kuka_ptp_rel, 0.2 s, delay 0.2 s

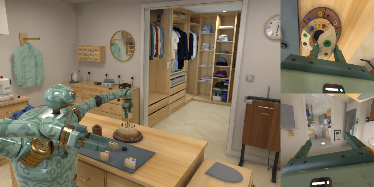R joints 53 140 -21 144 81 -22 58, 400 -353 1296, 96 6 -29, -12 97 -21, 110. L joints 111 79 -95 48 -134 121 80, 388 713 1037, 0 -1 -100, 47 88 -1, 42. Torso joints 313. Base. Camera 561 -1096 1671, -4 97 -23, 100 4 1

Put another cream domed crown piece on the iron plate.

L: GRIP(31.0)
SET_base({forward -18.7, left 15.9, turn_left -2.38})
